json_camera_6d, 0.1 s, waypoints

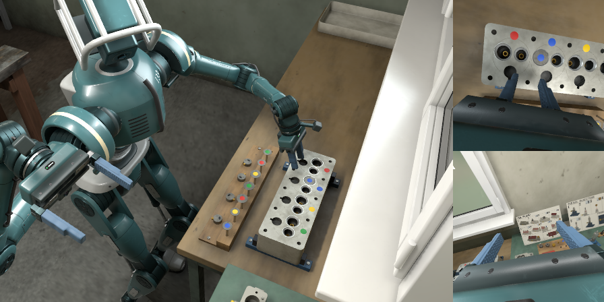R -203 93 679, 85 52 -10, -47 64 -61, 110. L 235 31 1368, 27 78 56, -49 61 -62, 42. Base. Camera 1142, 2 -70 -71
{"right": {"position": [-0.203, 0.093, 0.679], "rotation": [0.254, -0.566, -0.784, -0.469, 0.637, -0.612], "gripper": 0.110}, "left": {"position": [0.235, 0.031, 1.368], "rotation": [0.832, 0.106, -0.545, -0.486, 0.615, -0.622], "gripper": 0.042}, "base": [0.000, 0.000, 0.000]}

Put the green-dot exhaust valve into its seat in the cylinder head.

{"right": {"position": [-0.203, 0.093, 0.679], "rotation": [0.254, -0.566, -0.784, -0.470, 0.637, -0.612], "gripper": 0.110}, "left": {"position": [0.213, 0.013, 1.386], "rotation": [0.814, 0.128, -0.567, -0.520, 0.596, -0.612], "gripper": 0.042}, "base": [0.000, 0.000, 0.000]}
